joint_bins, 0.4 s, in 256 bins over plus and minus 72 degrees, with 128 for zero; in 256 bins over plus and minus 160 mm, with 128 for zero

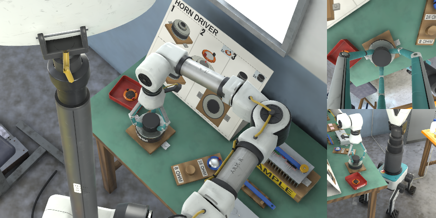R joints 102 32 -99 96 -88 83 65, 531 -48 72, 0 0 -100, -100 1 0, 51, tips 0 -31 199, 29 16 199, -28 17 199. Torso joints 246. Camera -304 -195 1630, 50 6 -87, 19 -98 3

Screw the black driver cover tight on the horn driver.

129 128 126 128 129 127 212 54 128 128 128 128 128 128 128 128 128 128
